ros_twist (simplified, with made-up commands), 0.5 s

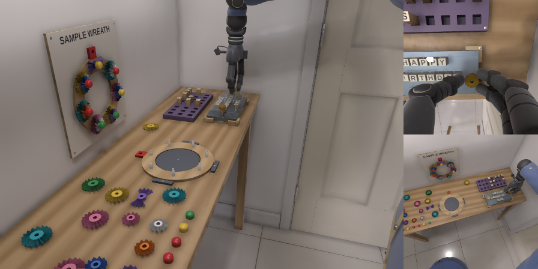R 819 -573 73, 0 0 -100, 22 -98 0, 20, tips 0 -23 177, 15 19 179, -15 21 178. Base. Camera 218 540 478, 51 -74 -45, -83 -56 0

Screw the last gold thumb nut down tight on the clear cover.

twist: {linear: {x: 0.005, y: -0.002, z: -0.001}, angular: {x: 0.00, y: 0.01, z: -1.52}}
gripper: {position: 0.001}
thumb: {thumb_x: 0.000, thumb_y: 0.022, thumb_z: -0.007}
index: {index_x: 0.000, index_y: -0.004, index_z: -0.005}
middle: {middle_x: 0.000, middle_y: -0.016, middle_z: -0.006}
cmd_vel: {linear: {x: 0.000, y: 0.000}, angular: {z: 0.000}}
